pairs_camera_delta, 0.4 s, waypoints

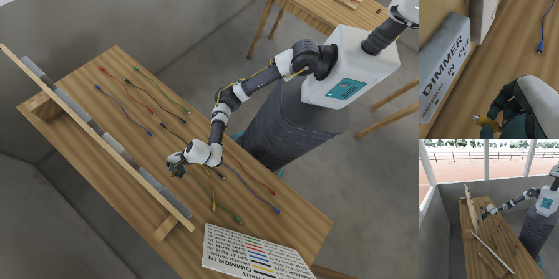R -149 153 873, -9 78 61, -75 -46 47, 2, tips 19 34 107, 19 58 108, 6 44 63, -10 43 57, -22 41 52. Base. Camera 1009, 11 -38 -92

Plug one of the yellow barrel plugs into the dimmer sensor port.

position x=-12 y=+14 z=-7 rotation rx=+0.7 ry=-0.2 rz=-1.5 grip=-2 thumb thumb_x=+0 thumb_y=+5 thumb_z=-2 index index_x=+0 index_y=-4 index_z=-2 middle middle_x=+0 middle_y=+0 middle_z=+0 ring ring_x=+0 ring_y=+0 ring_z=-1 little little_x=+0 little_y=+0 little_z=+0 | base forward=+0 left=+0 turn_left=+0.0
